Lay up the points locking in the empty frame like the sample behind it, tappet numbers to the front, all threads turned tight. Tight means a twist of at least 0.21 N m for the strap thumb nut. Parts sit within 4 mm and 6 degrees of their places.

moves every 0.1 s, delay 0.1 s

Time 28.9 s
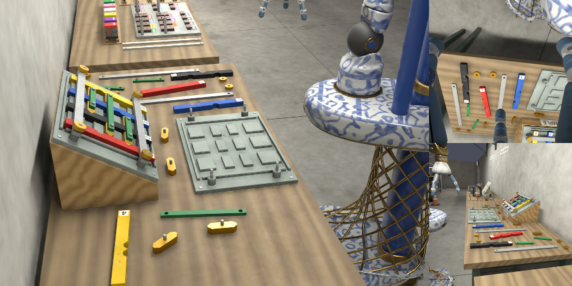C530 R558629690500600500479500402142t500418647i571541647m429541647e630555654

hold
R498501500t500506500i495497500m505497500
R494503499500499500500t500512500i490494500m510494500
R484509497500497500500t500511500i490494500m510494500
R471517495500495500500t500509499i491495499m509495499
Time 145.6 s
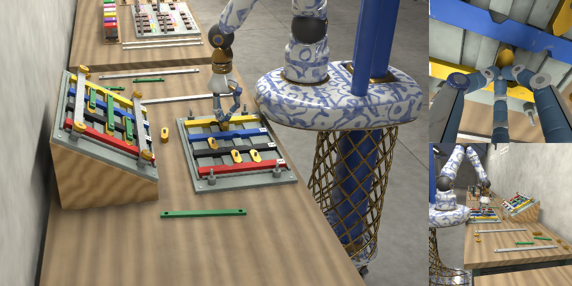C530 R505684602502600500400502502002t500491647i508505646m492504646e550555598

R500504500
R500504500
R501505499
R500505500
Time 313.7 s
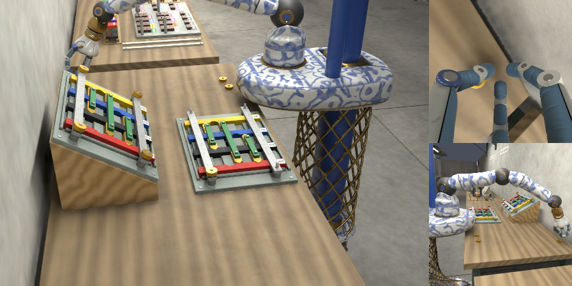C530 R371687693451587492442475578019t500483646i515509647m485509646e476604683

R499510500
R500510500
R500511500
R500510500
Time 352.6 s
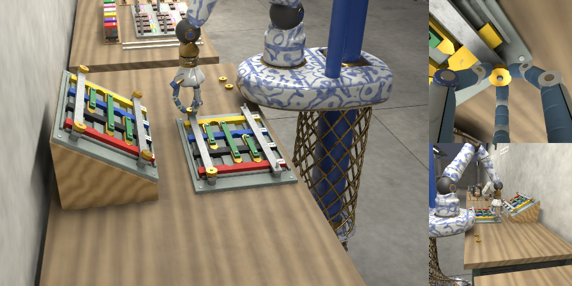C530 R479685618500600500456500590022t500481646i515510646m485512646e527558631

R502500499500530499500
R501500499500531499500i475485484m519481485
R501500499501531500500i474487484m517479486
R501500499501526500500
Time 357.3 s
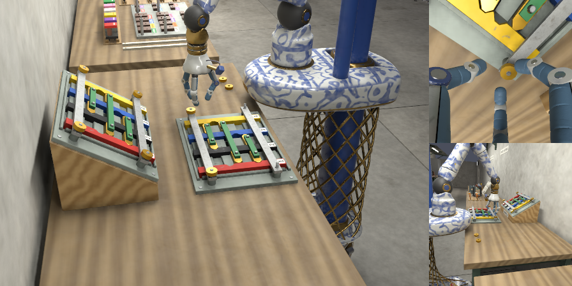C530 R487675616500600500405500468042t500471647i525515646m475515646e532551644

B457517500
B457517500
B460516500
B466514500
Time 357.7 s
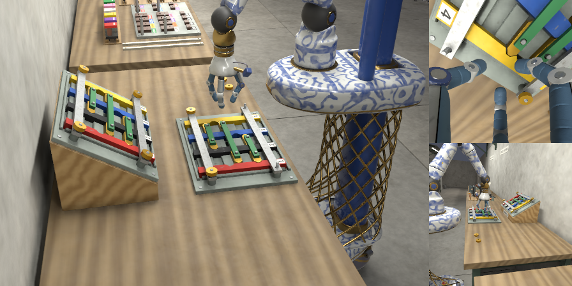C530 R509675612500600501405500468042t500471647i525515646m475515646e556551639

B474511500
B484506500
hold
hold
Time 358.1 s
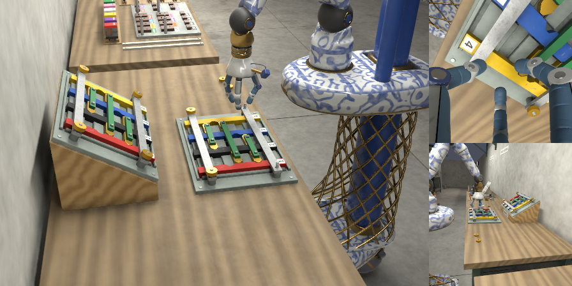C530 R517675610499600501405500468042t500471647i525515646m475515646e564551638

hold
hold
hold
hold
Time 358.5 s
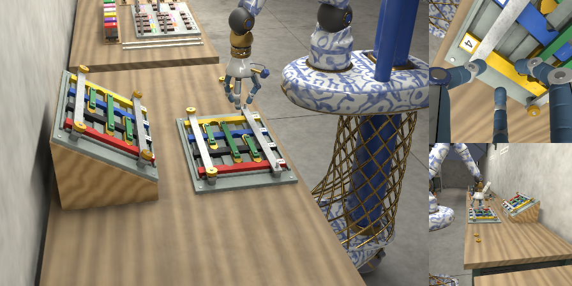C530 R517675610500600501405500468042t500471647i525515646m475515646e563551638

R499500504500498500500
R499501511500494500500
R498503526500486500500
R496505540500478500500
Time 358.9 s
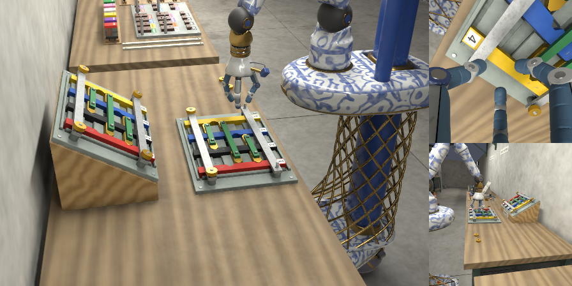C530 R516676616500600501409500458042t500471647i525515646m475515646e563550641

R495507551500473500500
R495508556500470500500
R495508558500468500500
R495508559500468500500
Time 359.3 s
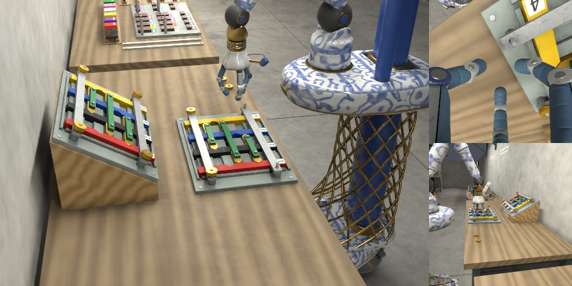C530 R515679639500600500435500424042t500471647i525515646m475515646e559549653

R495508559500468500500
R495508559501468501500
R496508560501468501500
R495508559501468500500
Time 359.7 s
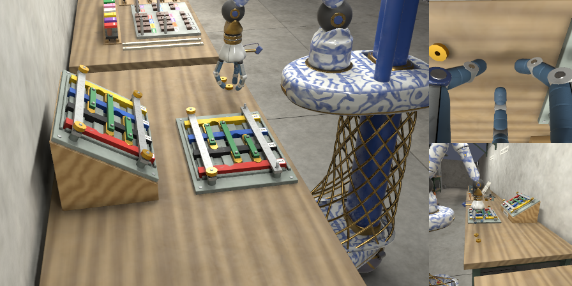C530 R513683665500600500478500402042t500471647i525515646m475515646e555550667

R495507554501470500500
R496506546500475500500
R498504531500483500500
R499502517501491501500
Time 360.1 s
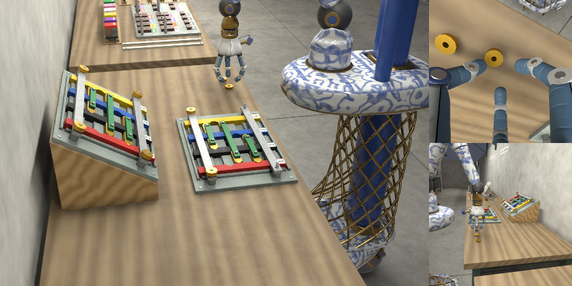C530 R512685683501600499513499401042t500471647i525515646m475515646e553552678

hold
R500500501
R500500500500500500500
hold
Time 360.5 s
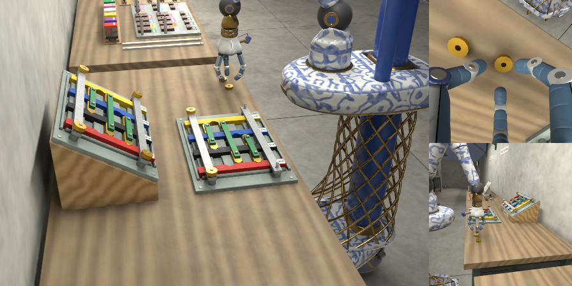C530 R512686685500600500518500402042t500471647i525515646m475515646e553553681

R500499500
R500500500
R500505498
R500509496
R500511497
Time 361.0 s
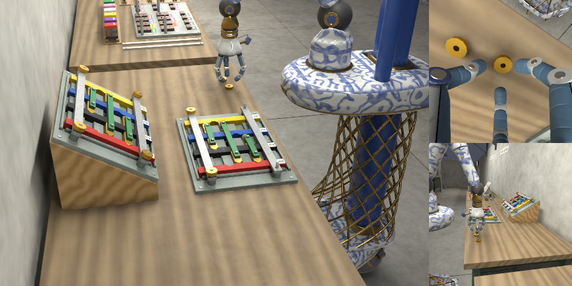C530 R512687685500600500518500402042t500471647i525515646m475515646e553553681

R501512498
R501512499
R500511499
R500509499
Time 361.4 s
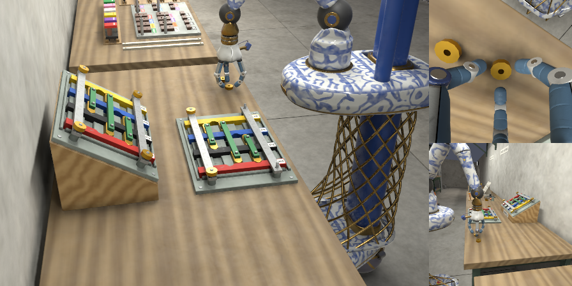C530 R512693684500600500518500402042t500471647i525515646m475515646e548557681

R500507500
R500504500
hold
R500500500
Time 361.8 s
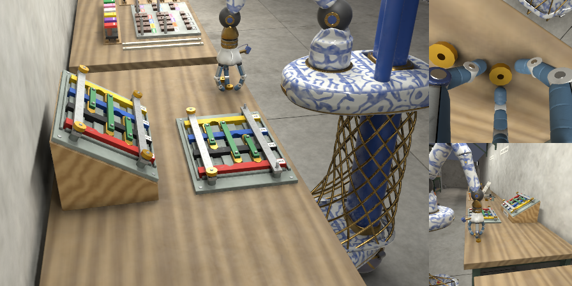C530 R512695684500600500518500402042t500471647i525515646m475515646e546558681

Rt500503500i498499500m502499500
Rt500505500i496498500m504498500
Rt500505500i496498500
Rt500505500i496498500m504498500
Rt500505500i496497500m504498500
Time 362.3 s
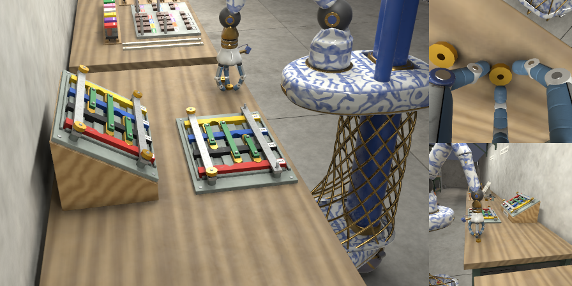C530 R512695684500600500518500402032t500477647i521513646m479513646e546558681

Rt500505500i496497500
Rt500505500i496497500m504498500
Rt500499500i501500500
Rt500503499i496498498m502498499
Rt500510496i488493494m510494495
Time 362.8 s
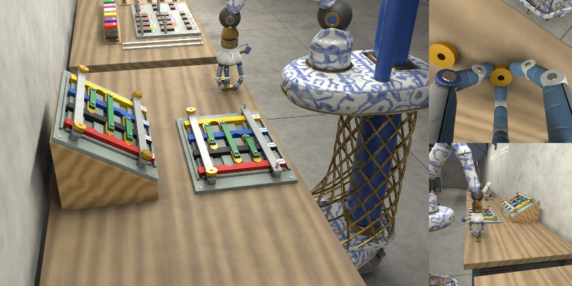C530 R512695684500600500518500402027t500479647i520511647m482511647e546558681

Rt500514494i484491492m513492493
hold
Ri486491493
Rt500511495m513492493
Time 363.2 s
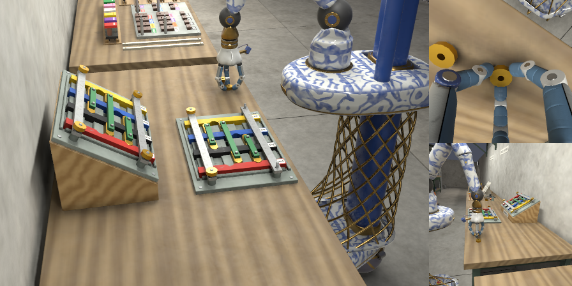C530 R512695684500600500518500402023t500482646i517511646m482510646e546558681

hold
hold
R500496500
R500490499500499500500
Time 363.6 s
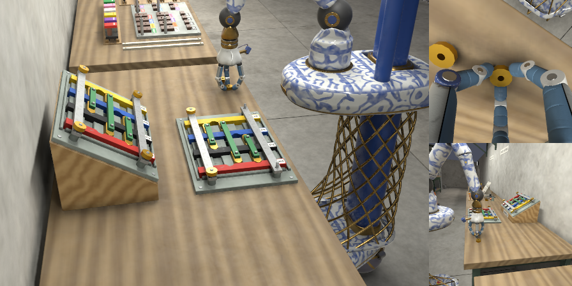C530 R512695684500600500518500402023t500482646i517511646m482510646e546558681

R502478493500495500500
R504466484500490499500
R507461469500482499500t500512494i486490492m514492493
R508462456500474500500t500514493i484488491m516491491
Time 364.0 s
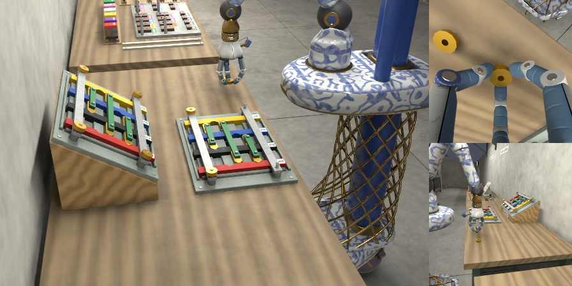C530 R513684679500600500528500404023t500482646i517511646m483510646e557550677

R510473449500469500500t500515492i482487489m518490490
R510486446500467500500t500516492i481487489m518489489
R510495445500466499500
R510499445499466499500
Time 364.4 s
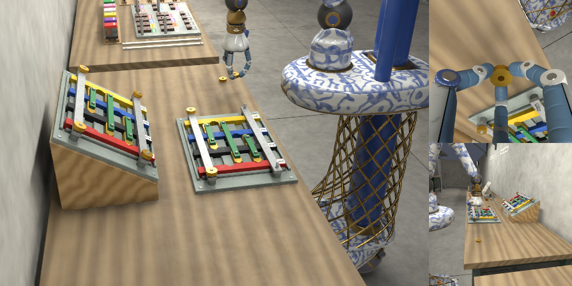C530 R516674660499600501563501423023t500482646i518510646m483511645e564546671

R511500445499466500500
R511501446499467500500
R509504451499471500500
R507508459499475500500
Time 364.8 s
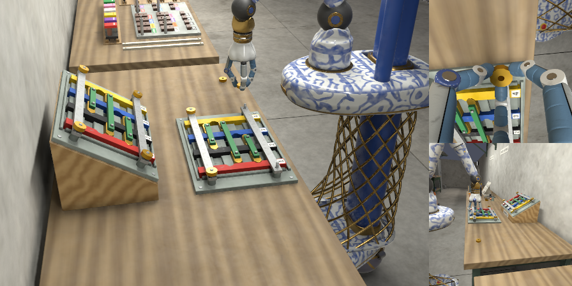C530 R521674633500600501595500468023t500482646i518510646m483511645e560548663

R505508473499484500500t500513494i483489491m514490492
R503507487499492499500t500515493i481488490m516489491
R501504495499497500500t500513494i483490491m514490492
Rt500511495i486491493m512492494
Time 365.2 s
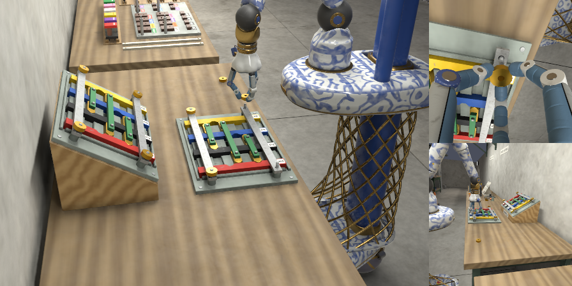C530 R523677624500600500599500488023t500482646i518510646m483510645e556550660

hold
Rm512492494
R500500501
R500501502
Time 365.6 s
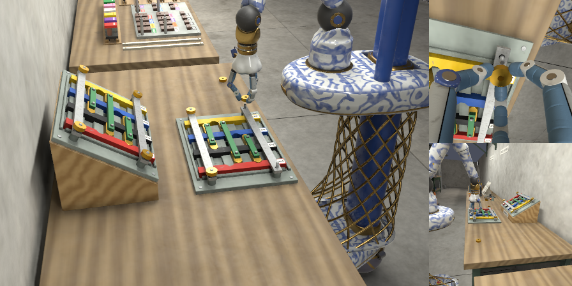C530 R523678623500600500599500489023t500482646i518510646m483510646e556550660

R499503503
R499504504
R499504504
R500504503
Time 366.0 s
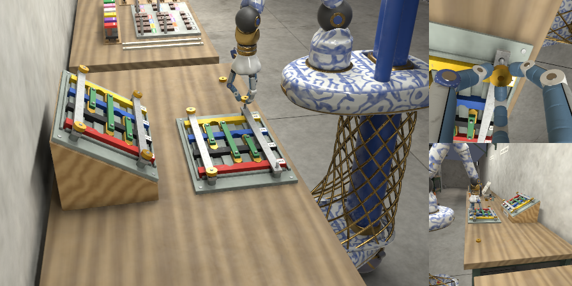C530 R522679624500600500599500489023t500482646i518510646m483510646e555550660

R500505502
R500506501
R500505500
R500505500
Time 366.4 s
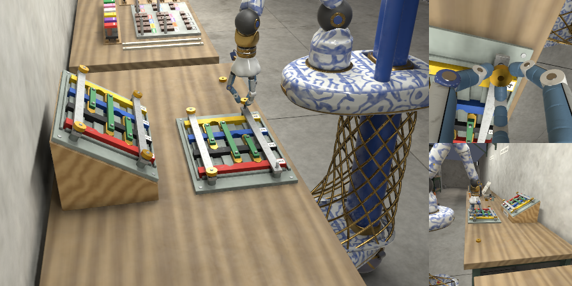C530 R522682625500600500599500489023t500482646i518510646m483510646e553551660

R500505500
R500505500
R500504500
hold
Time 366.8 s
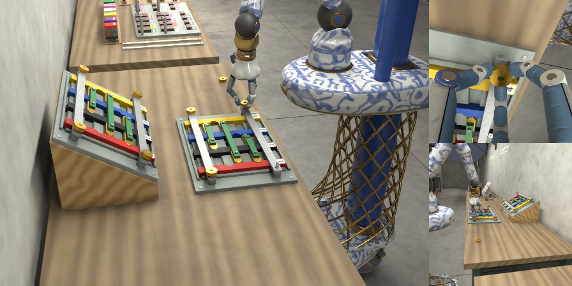C530 R522684625500600500599500489023t500482646i518510646m483510646e551553659

R499500500
Ri487490493
Rt500512494i486490492m513491493
R499500500500502500500t500514493i483488490m516489491
R500501500500520500500t500516492i481487489m518488490
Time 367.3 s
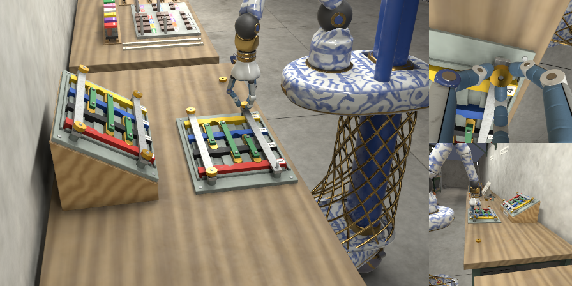C530 R522684625500600500599500488023t500482646i518510646m483511646e551553659

R501501500500543500500
R501500500500556500500
R501501500500560499500
R501501499500560499500
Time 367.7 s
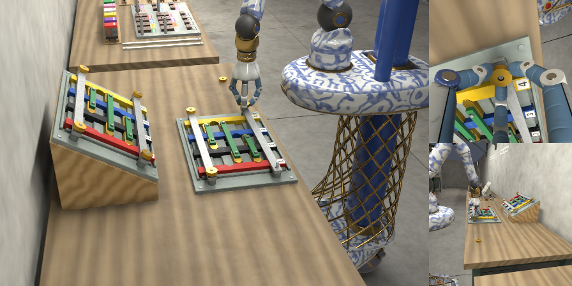C530 R523684625500600500564500423023t500482646i518510646m483511646e554552654

R502501499500560500500
R502501499500560500500e509499482
R502501498500560499500i481489489m517488490
R502501498500560499500
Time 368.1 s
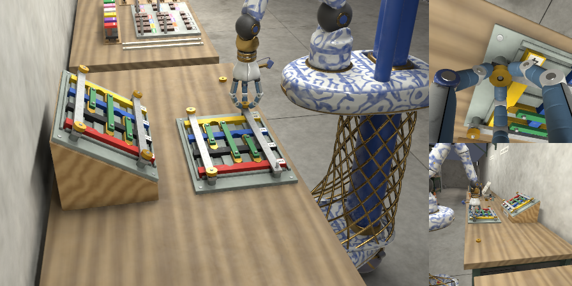C530 R523684625500600500480500402023t500481646i517509646m483510646e558551647

R502501498500559499500
R502501498500559499500
R502501497500560499500
R502501497501560499500
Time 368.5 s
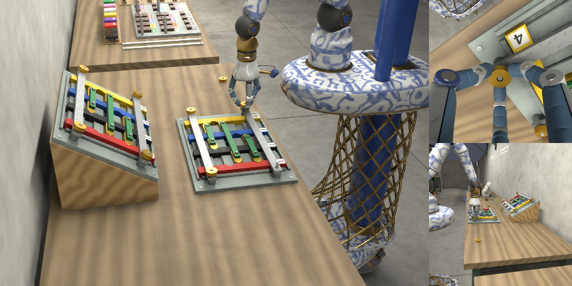C530 R523684625500600500411500455023t500481646i516510646m481509646e561551642

R501501497501559499500i484489490
R501501497500559499500
R501501497500560499500
R501502497500560499500e509504482
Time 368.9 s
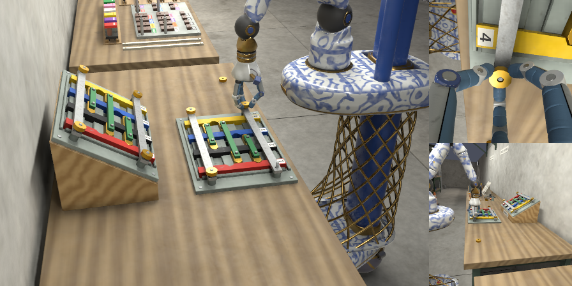C530 R522684625500600500409500541022t500483646i516510645m481510646e563552635

R501502497500559500500i484488491m521489489
R501501498500559500500
R501502498500560499500t500511495i486489492m518490491
R501502498500560499500t500505498i493496497m507495497
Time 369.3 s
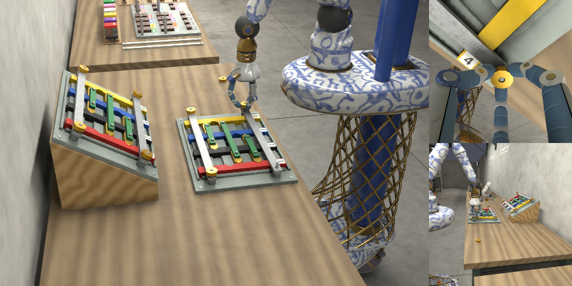C530 R522684625500600500464500593022t500484645i517510646m482512646e567553630

R501502498501558499500t500499500i499501499m499499500
R501502498500539499500t500498500i499502499m497499500
R501502499500516499500t500498500m497499500
Rt500497500i498501499m497499500
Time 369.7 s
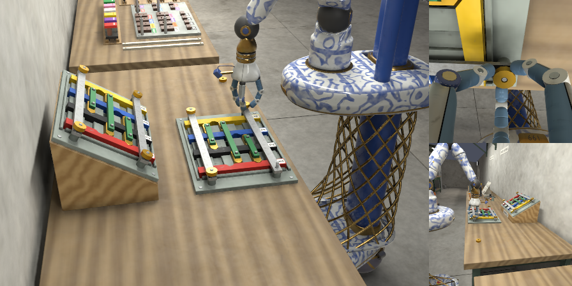C530 R522684625500600500533500595027t500482645i521511646m479513646e570555623

Rt500495500i500503500m496501500
Rt500492500i503504500m496502500
Rt500493501i503504500m498502500
Rt500495501i503503500
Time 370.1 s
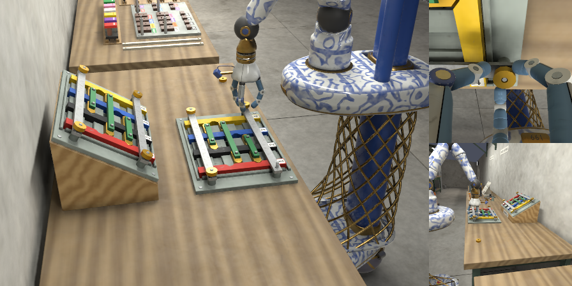C530 R522685625500600500532500595038t500475646i523514646m476514646e570556623

R501500500500490500500i501501501
R501500500499468501500i500499500
R501500500499449501500
R501499501500441501500i500499500
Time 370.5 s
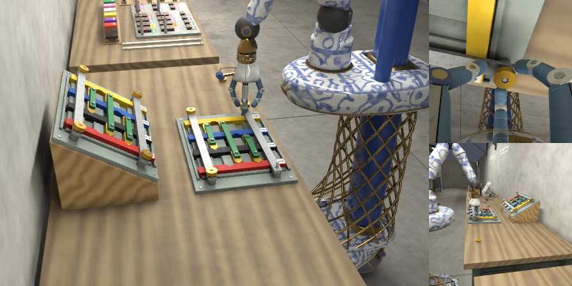C530 R523685625500600500501500600040t500473646i524515646m476514646e569555625

R501499501500440501500
R501499501499440500500
R500499501499440500500
R499499501500441501500
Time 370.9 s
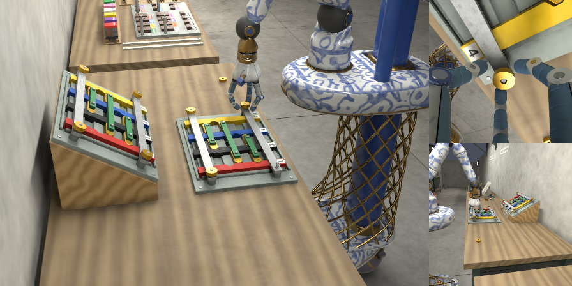C530 R523685625500600500416500554040t500473646i525514647m476514646e564552634

R500499501500441501500
R500499500499441500500
R500500501499441500500
R500500501500440500500
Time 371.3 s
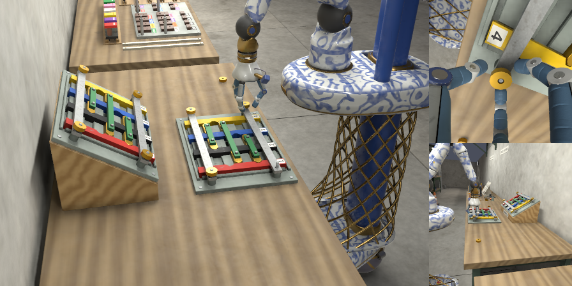C530 R523684625500600500402500479040t500473646i525514647m476514646e562551639

R500499500500440501500
R500499500500441501500
R500500501500441500500
R500500501500441500500
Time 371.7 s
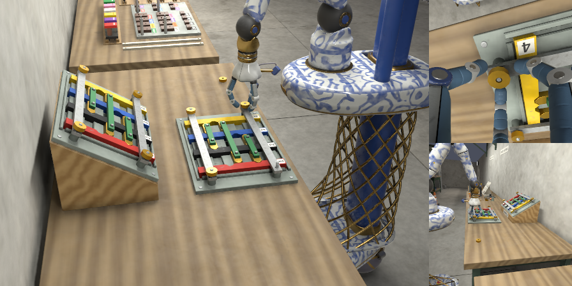C530 R523684625500600500466500406040t500473646i525514647m476514646e558551646

R499500500499441500500
R500500500500441500500
R500500500500441500500
R500500500500441500500
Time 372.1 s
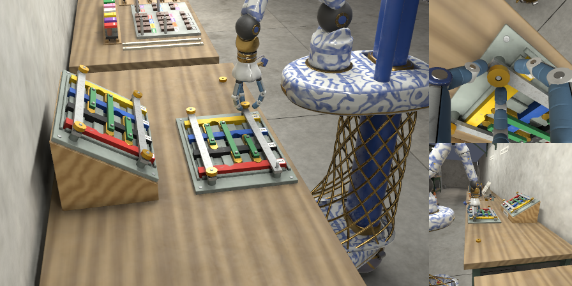C530 R523684625500600500542500409040t500472646i525514647m476514646e555551651

R500500501499440501500t500504500i496498500m503498500e493502511
R500501500499440501500t500505500
R500501500500450500500t500505500i496498500m503498500
R500500500500473500500t500505500i496497500m503498500
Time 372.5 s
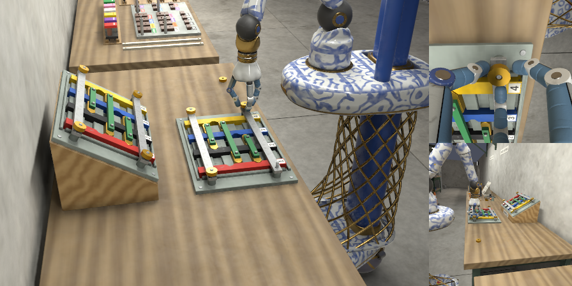C530 R523685625500600500598500482032t500477647i521512647m478513646e551553657

Rt500499500i496497500m503498500
Rt500499500i496497500m503498501
Ri499500500m503498501
Rm504498500
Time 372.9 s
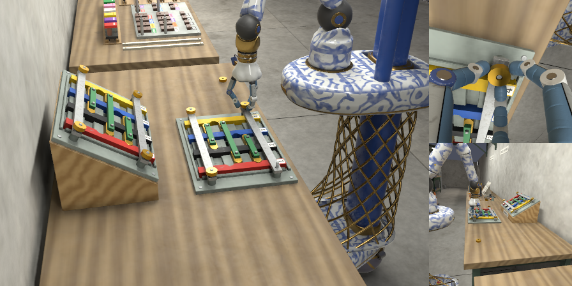C530 R523685625500600500599500489028t500476647i519510647m482511647e551553658

R500500500500502500500m505497500
R499500500500520500500m505497500
R498499500500544500500t500503499i496498499m503498499
R498499500500557500500t500509497i489493495m510494494
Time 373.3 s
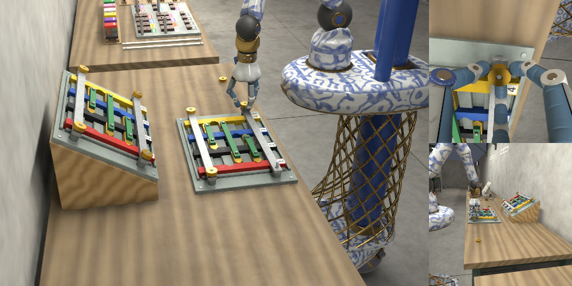C530 R523685625500600500591500459026t500477647i518511647m485511648e552552656

R499500500500559499500t500515494i482489490m517488489
R499500501500560499500t500516493i480489488m519486487
R500499501501560499500
R500499501501559500500
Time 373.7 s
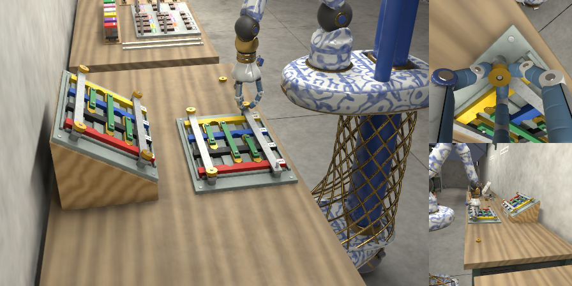C530 R522685625500600500524500403022t500479646i516510646m486511647e555551650

R501499501500559500500
R501499501500560499500
R501499501500560499500
R502499501500559499500
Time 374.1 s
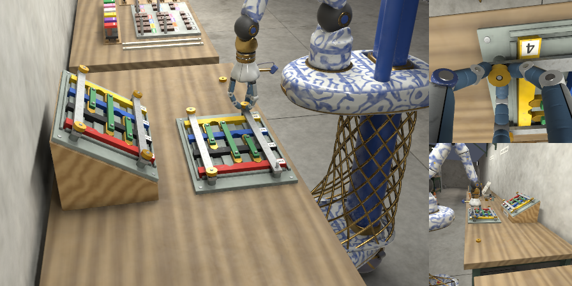C530 R522685625500600500439500420022t500479646i516510646m486511647e558551644

R502499500500559499500
R502499500501560499500e511501484
R502499500501560499500
R502499500500559499500
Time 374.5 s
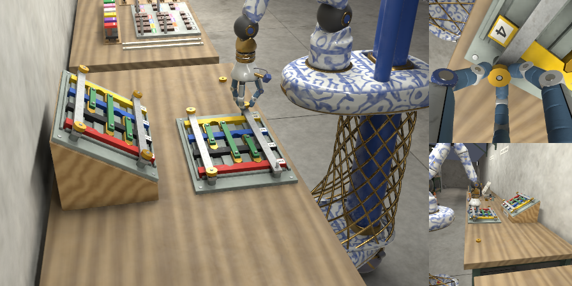C530 R522685626500600500400500498022t500479646i515510646m486511647e562552638

R502499499500559499500
R502499499501560499500
R502499499501560499500
R502499499500559500500
